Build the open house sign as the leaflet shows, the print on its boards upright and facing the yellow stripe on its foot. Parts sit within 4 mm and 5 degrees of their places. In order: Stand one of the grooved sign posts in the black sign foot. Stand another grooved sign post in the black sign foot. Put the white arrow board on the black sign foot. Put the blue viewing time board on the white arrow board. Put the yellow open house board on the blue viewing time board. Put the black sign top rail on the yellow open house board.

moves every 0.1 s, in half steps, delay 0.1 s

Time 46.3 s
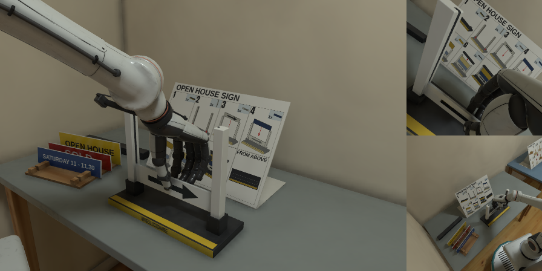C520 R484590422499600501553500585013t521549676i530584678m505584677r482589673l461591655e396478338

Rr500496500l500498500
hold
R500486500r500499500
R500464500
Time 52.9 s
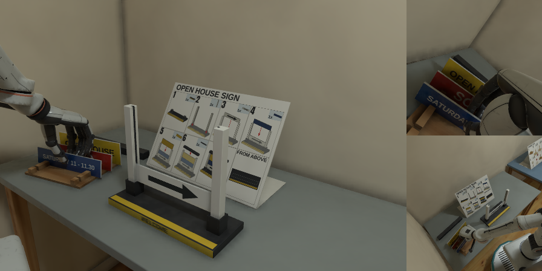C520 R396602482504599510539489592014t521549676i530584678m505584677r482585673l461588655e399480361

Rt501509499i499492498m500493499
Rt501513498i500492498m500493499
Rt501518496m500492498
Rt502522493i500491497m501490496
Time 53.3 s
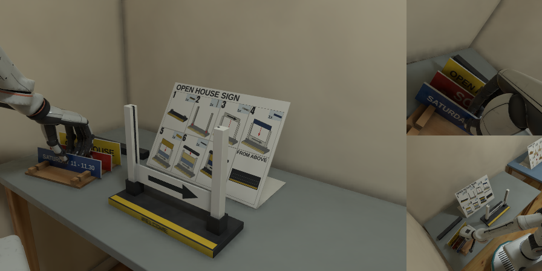C520 R395602482504599510539489592001t522555677i530577677m505577677r482585673l461588655e399480361

Rt502526490i499489496m501489494
Ri499488495m501488493
Rt501525489i499487494
hold
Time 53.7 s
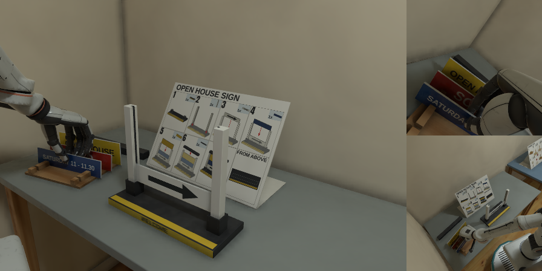C520 R395602481504599510538489592000t522556677i530577677m506577677r482585673l461588655e399480361

hold
hold
hold
R502474499500502500500
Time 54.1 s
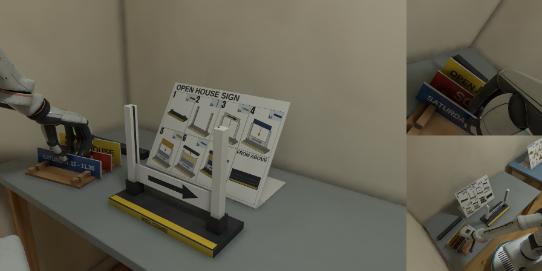C520 R395602482504599510539489592000t522555677i531576676m506576677r482585673l461588655e399480361

R506448499
R523426494
R548418484498502501500
R565418479
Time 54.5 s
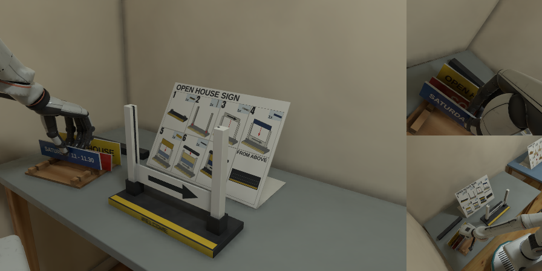C520 R399591481504599510539489591000t522556677i531576676m506575676r482585673l461588655e401479351

R575424476498504501500
R579426475496504502500
R578424473496504502500
R578426473498504501500
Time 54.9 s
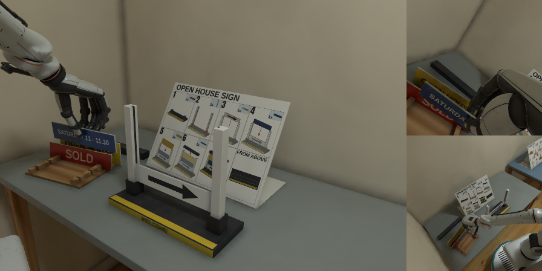C520 R413576476503600508541491591000t522556677i531576676m506575676r482585673l461588655e402478342

R579428470498504501500
R580428468496504502500
R579430466496504500500
R580432463497504499500
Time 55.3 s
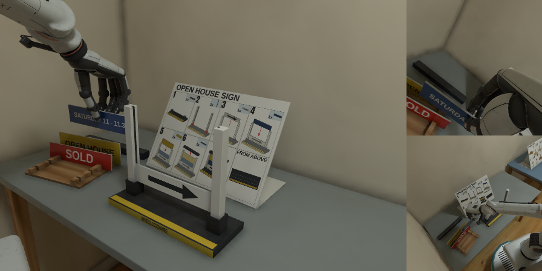C520 R429561470501600507544493590000t522556677i531576676m506575676r482585673l461588655e401479334

R580434459497504499500
R581436456496504500500
R581440451496506502500
R581446447496506502500
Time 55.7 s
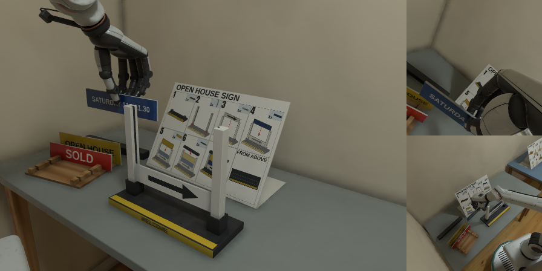C520 R447547461501600505546495589000t522556677i531576676m506575676r482585673l461588655e398479330

R581448441496506500500
R576456436496506500500
R576462430494506501500
R570470423494506501500
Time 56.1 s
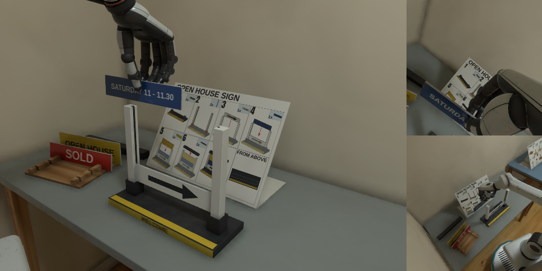C520 R464536449499600504550497587000t522556677i531576676m506575676r482585673l461588655e394479330

R566478419495508503500
R559486418493508503500
R551494424492508502500
R537506441494506501500
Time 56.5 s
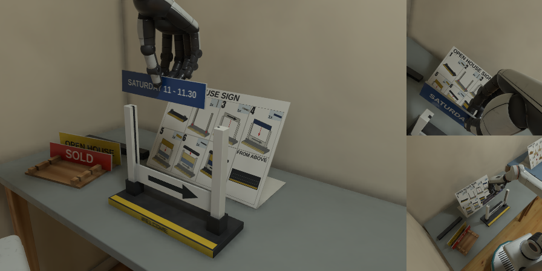C520 R479531430497600500554501584000t522556677i531576676m506575676r482585673l461588655e390480332

R525514460494504501500
R513512481496504500500
hold
hold
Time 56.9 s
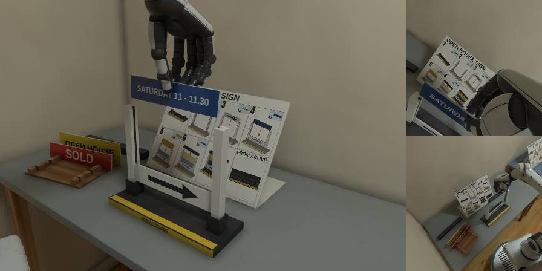C520 R484533423496600498557504582000t522556677i531576676m506575676r482585673l461588655e390480332

hold
R498506496503498497500
R497512495506496495500
R497512493508496494500
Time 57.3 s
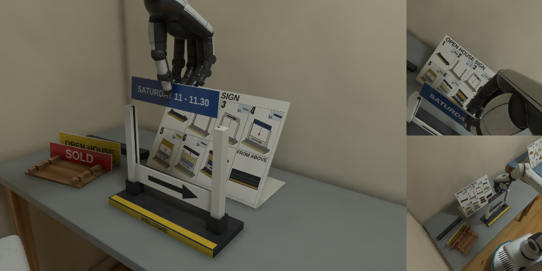C520 R483534423498600499556502583000t522556677i531576676m506575676r482585673l461588655e388480331

R497512493508498494500
R497510495505498496500
R499510498
R500510500
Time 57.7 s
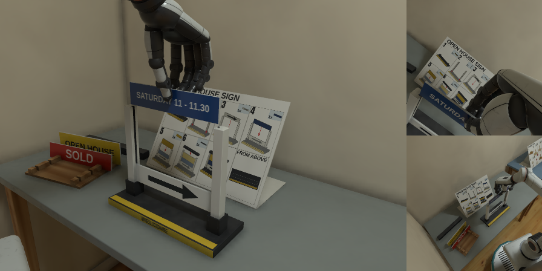C520 R483536422502600504554496584000t522556677i531576676m506575676r482585673l461588655e385481330

R499512498
R499514498
R499516498
R499512498
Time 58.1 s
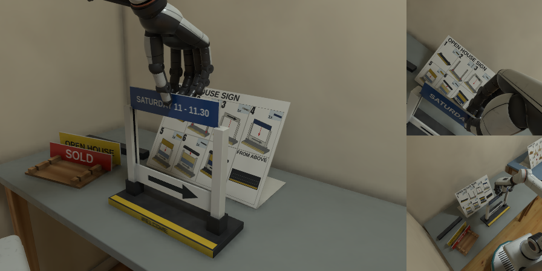C520 R483539422502600503554496584000t522556677i531576676m506575676r482585673l461588655e385481329

hold
hold
R500522500
R500548500502500499500
